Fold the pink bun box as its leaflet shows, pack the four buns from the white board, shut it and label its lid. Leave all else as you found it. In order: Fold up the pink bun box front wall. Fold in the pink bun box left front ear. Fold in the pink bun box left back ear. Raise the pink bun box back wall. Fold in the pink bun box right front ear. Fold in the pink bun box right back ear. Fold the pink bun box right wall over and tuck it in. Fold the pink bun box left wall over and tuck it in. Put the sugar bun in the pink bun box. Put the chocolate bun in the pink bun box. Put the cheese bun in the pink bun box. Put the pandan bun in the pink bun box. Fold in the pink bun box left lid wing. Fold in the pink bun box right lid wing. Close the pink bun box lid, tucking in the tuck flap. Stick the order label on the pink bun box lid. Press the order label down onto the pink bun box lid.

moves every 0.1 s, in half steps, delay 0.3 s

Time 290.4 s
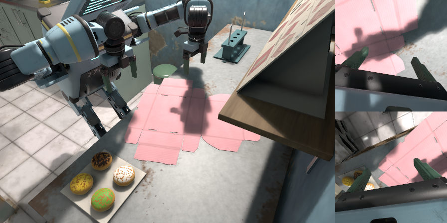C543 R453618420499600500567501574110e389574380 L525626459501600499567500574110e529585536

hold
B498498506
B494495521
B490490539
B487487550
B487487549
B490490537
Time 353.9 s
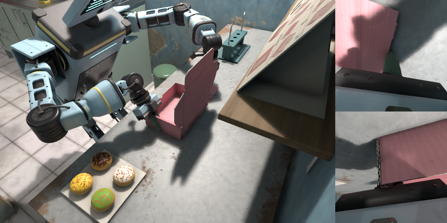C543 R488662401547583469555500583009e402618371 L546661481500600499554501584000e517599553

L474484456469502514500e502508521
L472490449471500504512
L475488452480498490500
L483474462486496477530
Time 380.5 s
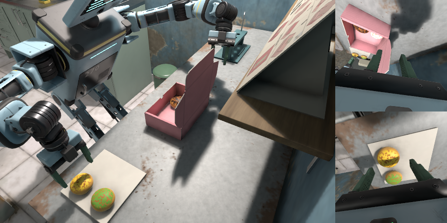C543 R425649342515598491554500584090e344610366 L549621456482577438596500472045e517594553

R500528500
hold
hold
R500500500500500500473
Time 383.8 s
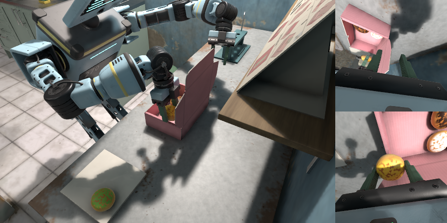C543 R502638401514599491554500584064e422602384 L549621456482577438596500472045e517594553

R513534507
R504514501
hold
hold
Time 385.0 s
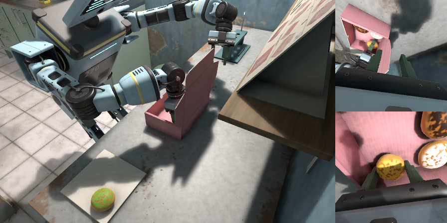C543 R509661408515598491554500584064e428613389 L549621456482577438596500472045e517594553

hold
hold
hold
hold
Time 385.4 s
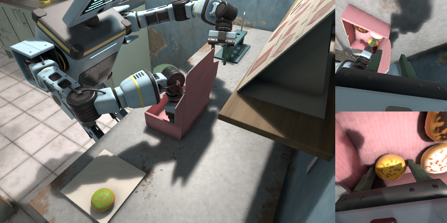C543 R509663408515598491554500584085e428614389 L549621456482577438596500472045e517594553

R495472503
R489442506e499468496
R484416497e490452490
R479410483e484452487
R466420458e467462473
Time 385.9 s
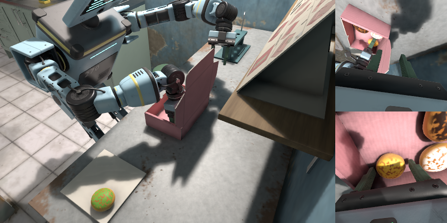C543 R508657409515598491554500584085e427611388 L549621456482577438596500472045e517594553

R453442439e455474462
R447464422e446484456
R446482415500500500505
R440492414
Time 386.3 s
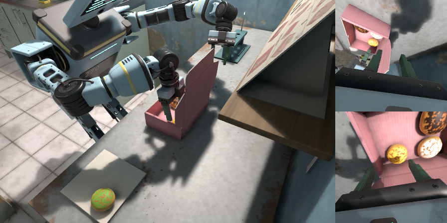C543 R501640401515598491554500584085e421603383 L549620456482577438596500472045e517594553

R435498419
R433496421
R430498422
R431498420e424498470
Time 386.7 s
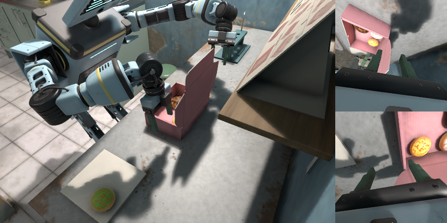C543 R488638383515598491554499584085e406603373 L549621456482577438596500472045e517594553

R431500420
R432498423
R432500423
R430500422
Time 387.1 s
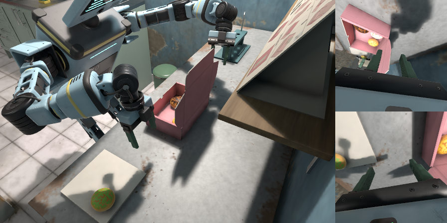C543 R472637365515598491554500584090e390604366 L549621456482577438596500472045e517594553

R431498420
R433500421
R434502423e450498496
R440510424e453498499
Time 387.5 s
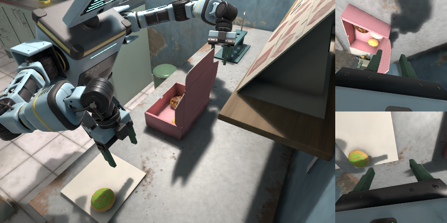C543 R457637348515598491554500584090e376606363 L549621456482577438596500472045e517594553

R449522428
R471538445
R493546464
R501532484
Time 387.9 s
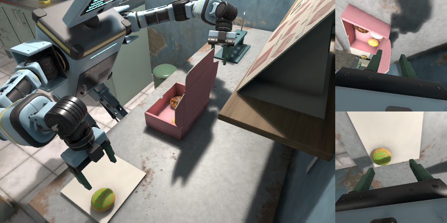C543 R444639332515598491554500584090e366606363 L549621456482577438596500472045e517594553

R501512496
hold
hold
R509538496
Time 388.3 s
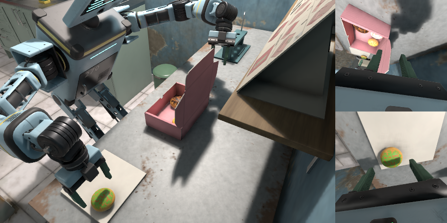C543 R443646327515598491554500584090e366609363 L549621456482577438596500472045e517594553

R514574493
R511578496502500500500
R504554499
R500526500
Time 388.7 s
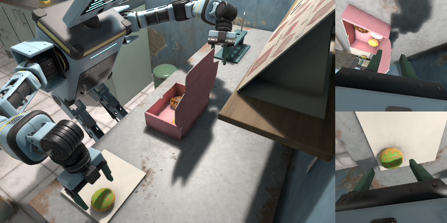C543 R444654327514598490554500584090e367611363 L549621456482577438596500472045e517594553

R498508500
hold
hold
R500500500500500500474
